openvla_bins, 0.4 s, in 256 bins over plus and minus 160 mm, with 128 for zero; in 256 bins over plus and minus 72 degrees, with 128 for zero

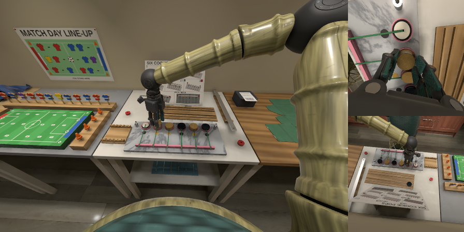R -92 24 633, 1 75 66, 45 -59 67, 43. Camera 502, 0 -76 -66

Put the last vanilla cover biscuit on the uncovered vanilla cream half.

127 138 137 128 127 129 90
